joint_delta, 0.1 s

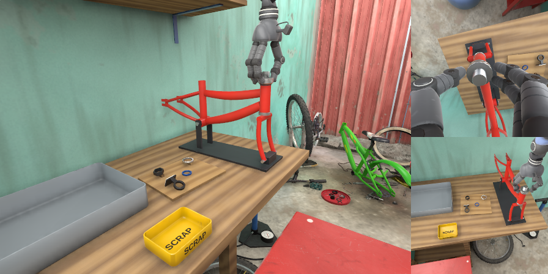R joints 120 37 -116 116 -73 17 111, 685 -177 1103, 0 -1 -100, 57 82 0, 53, tips 0 -39 177, 15 37 178, -15 37 178. Torso joints 745. Base. Camera 587 673 1169, 35 -88 -32, -93 -35 -4

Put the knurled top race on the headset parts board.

R490503513497488498736492t500505500i500495500m500494500 T502 B500500500
